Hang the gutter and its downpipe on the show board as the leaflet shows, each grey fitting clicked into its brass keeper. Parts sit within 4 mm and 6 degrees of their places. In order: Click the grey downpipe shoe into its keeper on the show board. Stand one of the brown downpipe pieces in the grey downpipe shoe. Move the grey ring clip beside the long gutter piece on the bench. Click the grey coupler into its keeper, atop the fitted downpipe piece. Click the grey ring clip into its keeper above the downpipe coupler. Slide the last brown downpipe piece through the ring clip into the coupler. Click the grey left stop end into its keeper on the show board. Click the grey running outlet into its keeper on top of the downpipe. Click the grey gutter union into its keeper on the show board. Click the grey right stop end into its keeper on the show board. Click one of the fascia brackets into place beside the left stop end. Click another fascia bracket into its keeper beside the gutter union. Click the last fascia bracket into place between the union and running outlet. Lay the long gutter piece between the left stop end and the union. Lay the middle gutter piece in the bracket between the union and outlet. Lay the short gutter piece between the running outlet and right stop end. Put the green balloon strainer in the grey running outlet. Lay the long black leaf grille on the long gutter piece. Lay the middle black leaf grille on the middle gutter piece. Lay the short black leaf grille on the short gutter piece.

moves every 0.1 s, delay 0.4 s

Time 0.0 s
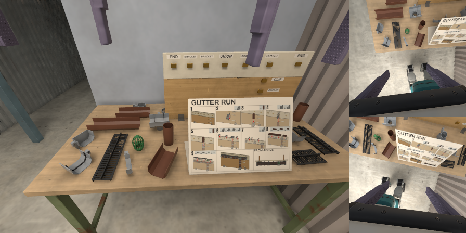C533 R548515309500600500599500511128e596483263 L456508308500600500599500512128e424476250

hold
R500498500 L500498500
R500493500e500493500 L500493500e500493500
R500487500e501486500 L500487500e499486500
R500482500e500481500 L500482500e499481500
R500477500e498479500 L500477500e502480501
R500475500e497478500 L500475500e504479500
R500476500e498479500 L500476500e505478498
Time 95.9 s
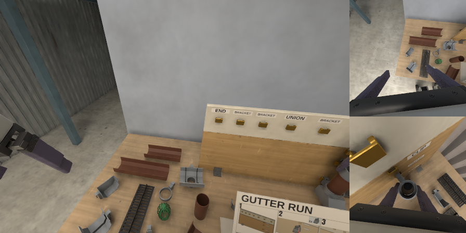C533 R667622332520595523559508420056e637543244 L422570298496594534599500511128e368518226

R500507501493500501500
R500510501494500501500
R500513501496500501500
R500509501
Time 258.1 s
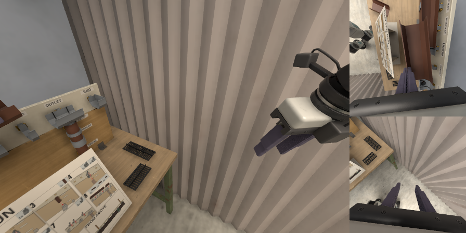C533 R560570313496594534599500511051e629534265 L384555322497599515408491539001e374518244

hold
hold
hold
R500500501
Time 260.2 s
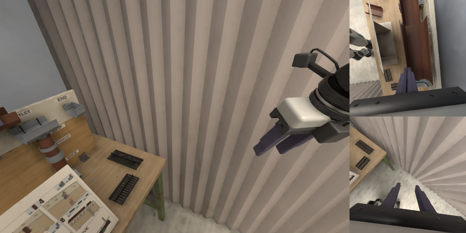C533 R560570313496594534599500511051e628534265 L369565331498600495408500540001e387519264

hold
hold
L500500500
hold
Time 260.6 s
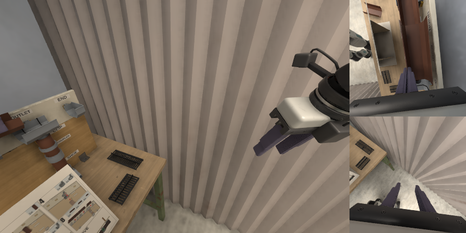C533 R560570313496594534599500511051e628534265 L368570332497600494408500540001e387521265

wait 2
L500504500498500496500
L500509500496500492500
L501513500497500494500
L501513500499500498500
L499510500
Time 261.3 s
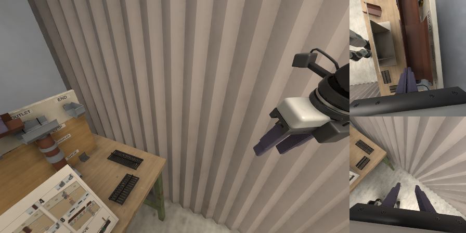C533 R560570313496594534599500511051e628534266 L368570332497600494408500540001e386521265

L500507500499500500500
L501504502
L501501504500500500500
L500501502503500499500
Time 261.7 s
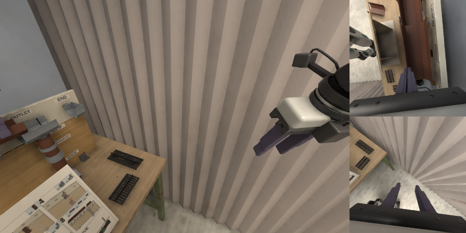C533 R560570313496594534599500511051e628534265 L368575332506599491409509540001e390524269

L499502500505500498500
L497502501504500499500
L497502501
L497506501501500502500
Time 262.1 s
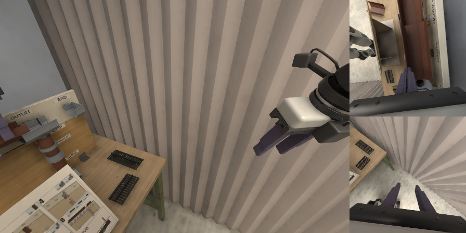C533 R560570313496594534599500511051e628534265 L368577332507599490409510539001e391525271

L497510500502500504500
L497513499503500506500
L498514499503500507500
L499512500502500505500
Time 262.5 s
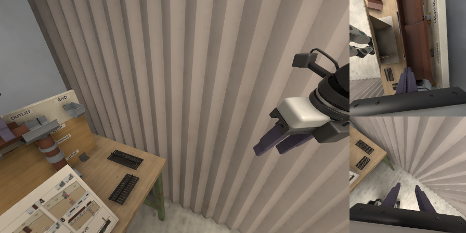C533 R560570313496594534599500511051e628534266 L367578333508600495409510539001e386526267

L500508500
hold
L499501500
hold
